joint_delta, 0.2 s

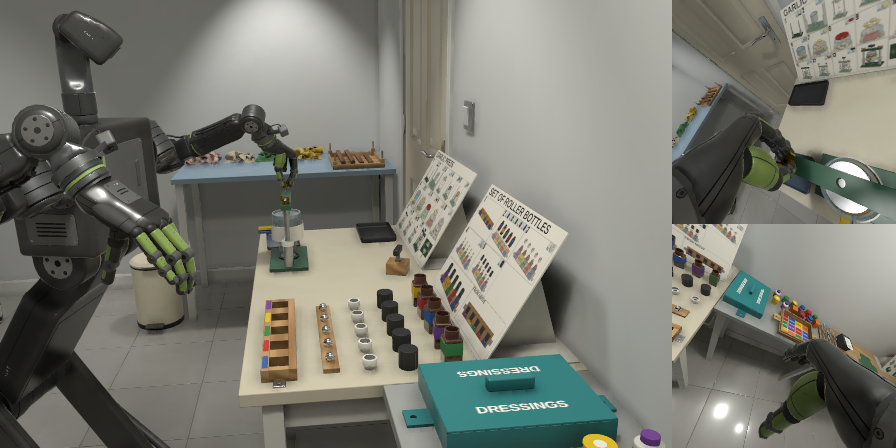R joints 119 99 -91 122 -93 82 -157, 362 -425 313, -1 0 -100, 100 0 -1, 96, tips 15 -12 123, 21 106 124, 4 106 125, -13 107 122, -28 104 102. L joints 125 118 -106 122 52 -94 57, 274 584 222, -1 -1 -100, -51 -86 1, 8, tips 16 -34 124, 23 -55 125, 6 -58 125, -10 -43 56, -22 -41 51. Torso joints 434. Base. Camera 759 -1120 597, -19 94 -28, 98 19 -3

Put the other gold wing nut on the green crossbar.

Rt500500500 L499505502501499503496492t499488496i499503499m500509496r500500500l500500500 B500500500
